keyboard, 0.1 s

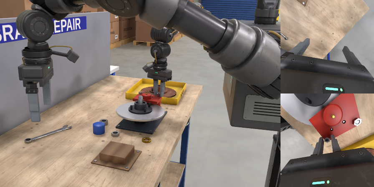R 101 430 1335, 0 100 0, -78 0 63, 25. L -247 273 699, 0 100 0, 7 0 -100, 110. Base. Camera 544, 1 31 95, 100 -3 0

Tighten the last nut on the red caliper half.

R> q12
